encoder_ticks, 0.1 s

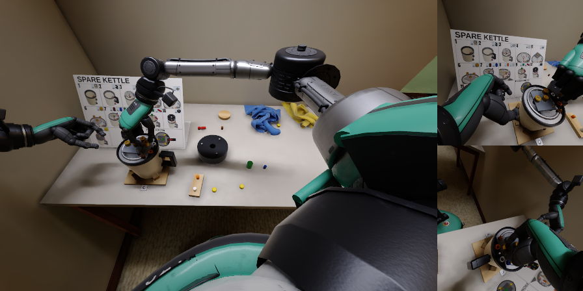R joints 87 34 -91 86 114 -61 -52, 482 -21 187, -1 -1 -100, -10 100 -1, 5, tips 15 33 124, 16 60 125, 7 45 63, -10 43 56, -22 42 51. L joints 59 38 -54 67 110 -60 -7, 575 109 181, -34 -62 -70, -87 49 -1, 22, tips 15 -21 124, 15 -72 125, 6 -43 74, -10 -40 66, -21 -39 60. Torso joints 316. Base. Head -32 48. Camera 91 -41 567, 52 -35 -77, -53 -85 3
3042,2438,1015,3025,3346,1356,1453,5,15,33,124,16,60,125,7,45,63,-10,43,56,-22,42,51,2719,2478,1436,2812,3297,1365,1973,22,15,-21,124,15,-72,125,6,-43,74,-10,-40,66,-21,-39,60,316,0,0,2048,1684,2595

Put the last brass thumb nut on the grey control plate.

3038,2387,1014,2988,3346,1362,1447,0,16,42,122,17,52,123,7,45,63,-11,43,56,-21,41,51,2720,2478,1436,2812,3297,1365,1974,22,16,-21,124,15,-72,125,6,-44,74,-10,-40,66,-21,-39,60,316,0,0,2048,1684,2595
